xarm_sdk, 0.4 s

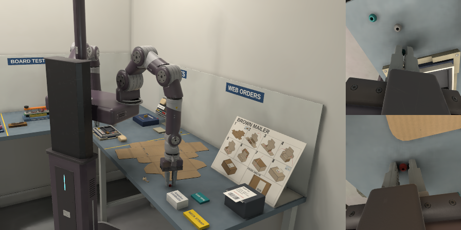R -13 -471 16, -2 0 -100, 71 -71 -1, 21. L 392 323 28, 0 1 -100, 53 -85 0, 7. Base. Camera -1155 -1071 742, 85 45 -29, 48 -88 4
right.set_servo_cartesian([-12.6, -471.4, 16.0, -179.2, 0.6, 45.0])
right.set_gripper_position(191)
left.set_servo_cartesian([391.8, 322.8, 28.0, -179.8, -0.2, 32.1])
left.set_gripper_position(65)
base.move(0.0, 0.0, 0.0)

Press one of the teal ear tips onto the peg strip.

right.set_servo_cartesian([-12.8, -471.5, 16.2, -179.2, 0.7, 44.9])
left.set_servo_cartesian([360.3, 283.0, 65.4, -179.9, 0.0, 59.3])
left.set_gripper_position(46)
